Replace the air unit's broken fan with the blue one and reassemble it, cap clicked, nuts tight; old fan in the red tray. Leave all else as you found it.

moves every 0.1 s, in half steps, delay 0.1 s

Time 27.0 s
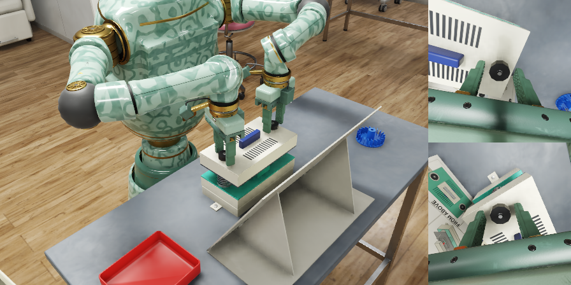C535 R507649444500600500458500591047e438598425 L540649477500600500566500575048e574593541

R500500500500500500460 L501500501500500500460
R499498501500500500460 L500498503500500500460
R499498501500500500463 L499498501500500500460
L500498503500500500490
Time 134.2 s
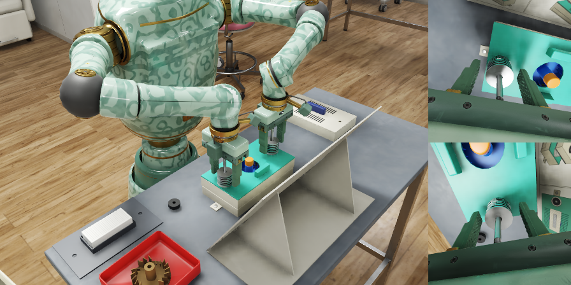C535 R507665444500600500570500429062e440592425 L540665477500600500428500430062e574595540

hold
hold
R496462501 L500460503
R487426501500500500505 L501418504500500500492
R455422499 L507394510
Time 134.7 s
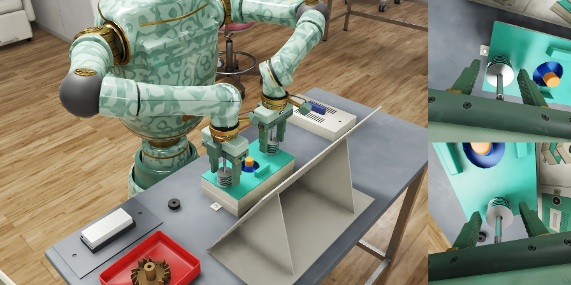C535 R507663444500600500570501429062e439591425 L541662477500600500428500430062e574594540

R424446495500500500507 L521394519500500500492
R403480490 L544412535
R394508490499500501505 L564440553500500500492
R392528484 L579482566
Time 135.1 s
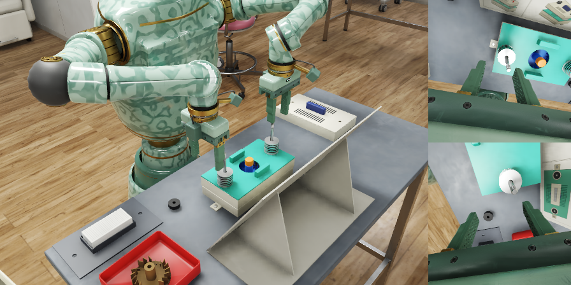C535 R494651442501600500570500429073e424585425 L545641481500600500428500430046e576581547

R393534477 L584514572
R395536467 L581534574
R399536460 L576538580
R401536453 L568540587
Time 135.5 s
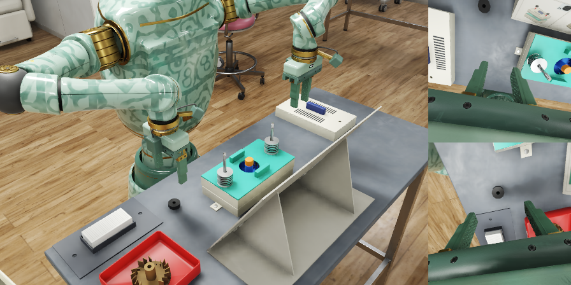C535 R472657438501600500570499429078e400591429 L562642496500600499428499430038e584582565

R404534448499502501500 L560540592
R405534441 L551540595
R410534437 L545540600
R417534438 L540542603
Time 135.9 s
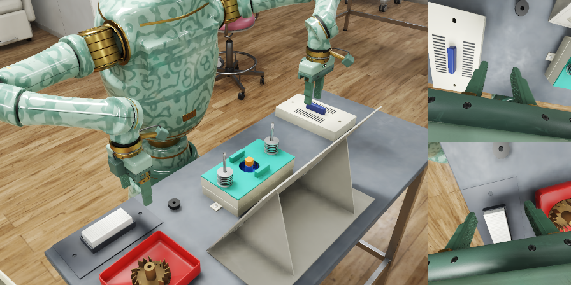C535 R452664427501600500570499428078e381599438 L575650515500600499428499430038e589587585

R429528446 L535544601
R454518466 L530546590
L525544573
L513528543
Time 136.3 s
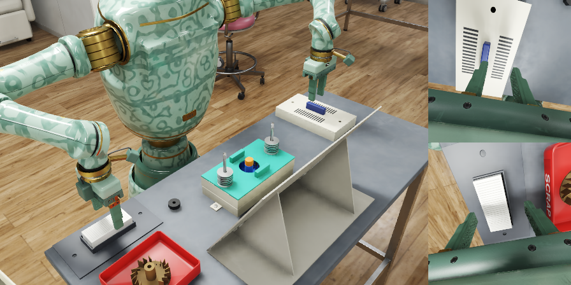C535 R438670417500600500570500428078e372603445 L582660535500600499428499430038e587593607

L505510514501500499500
hold
hold
hold
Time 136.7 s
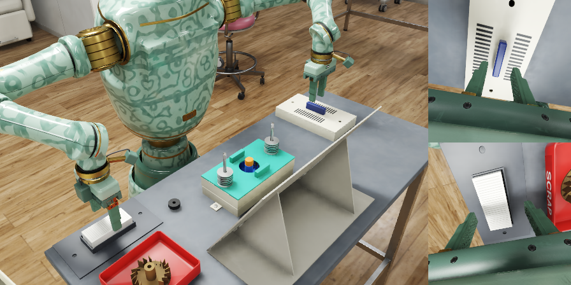C535 R438670417500600500570500428078e372603445 L584663540500600499428500431038e586595611

hold
R496510504 L501532501
R491524508 L504562502
R493548510 L504562502e505514487
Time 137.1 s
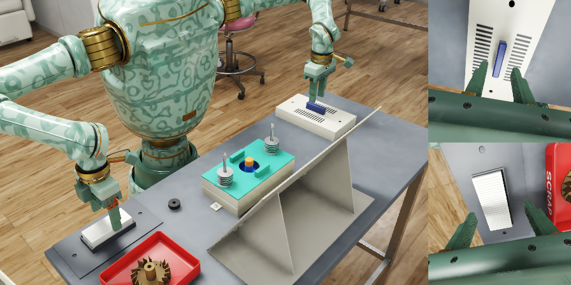C535 R438671417500600500570500428078e372603445 L584666540500600499428500430038e586596611

R496564507 L500540500e503506489
R497556503 L499518499e502504493
R499534501 L499506501
hold
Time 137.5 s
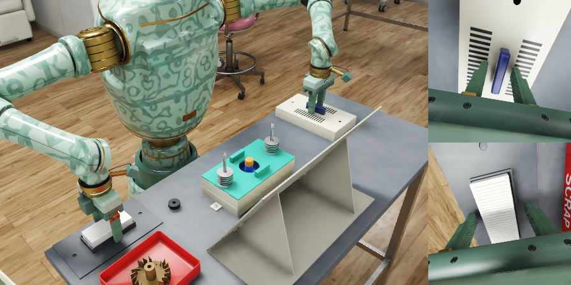C535 R436682418500600500570500428078e373604444 L584675540500600500428500430038e587598609

R499502501
hold
R500500500500500500460 L500498500500500500462
R500500500500500500460
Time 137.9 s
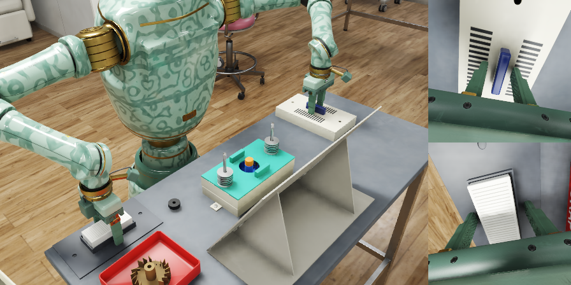C535 R436684418500600500570500428078e374604444 L584675540500600500428500430038e587598609

R500498500500500500460
R500498500500500500490
R500498500500500500490
R499498501500500500490
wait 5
R500460500
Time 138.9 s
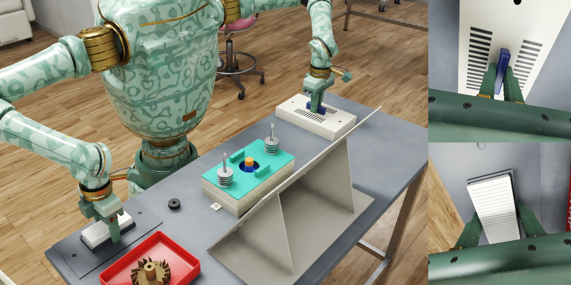C535 R436684418500600500570500428056e374604444 L584675540500600499428500430014e587598609

R501420501
R504394504
R511388509
R525388512
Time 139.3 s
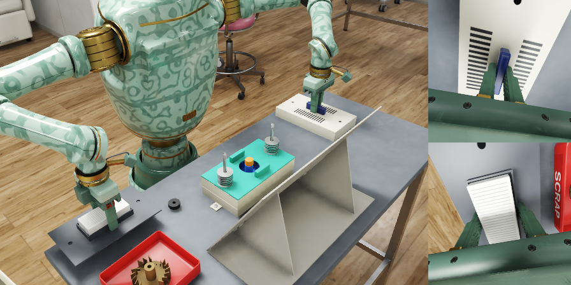C535 R437670418500600500570500428056e371604447 L584675540500600499428500430014e587598609

R540394520
R560410529
R577426538
R589446545e569458448
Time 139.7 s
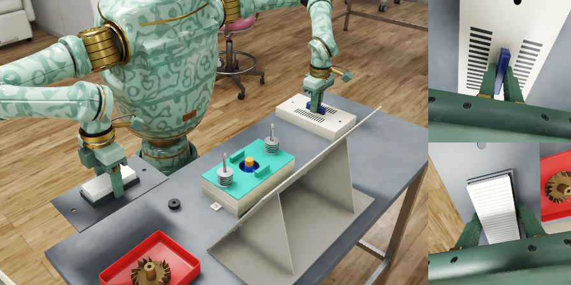C535 R445649422500600500569500428056e376600442 L584675540500600499428500430014e587598609

R598462548e582452447
R602478550e590456453
R603490551501500499500e599466459
R603494551e606470466
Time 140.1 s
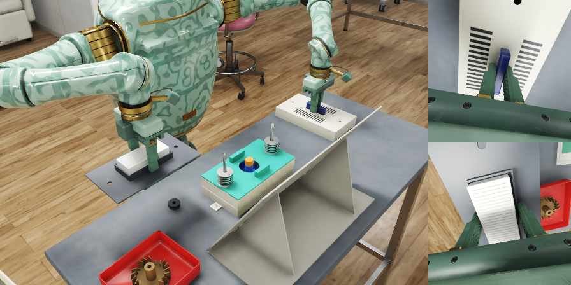C535 R465641432499600499569500428056e393591432 L584675540500600500428500430014e587598609

R605494550
R605494550
R603496551
R605496552
